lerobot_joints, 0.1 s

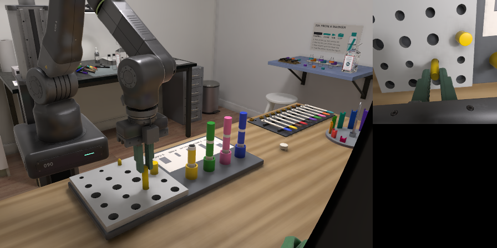R joints -20 35 95 0 49 17, 505 96 99, 0 0 -100, -6 100 0, 14. Torso joints 436. Camera 1061 -174 464, -75 53 -39, 57 82 1
{"j1.pos": -20.4, "j2.pos": 35.5, "j3.pos": 95.2, "j4.pos": -0.1, "j5.pos": 49.2, "j6.pos": 17.1, "grip.pos": 13, "t1.pos": 436.4}

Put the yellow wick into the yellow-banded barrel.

{"j1.pos": -20.5, "j2.pos": 34.9, "j3.pos": 94.9, "j4.pos": -0.1, "j5.pos": 50.1, "j6.pos": 17.2, "grip.pos": 11, "t1.pos": 436.6}
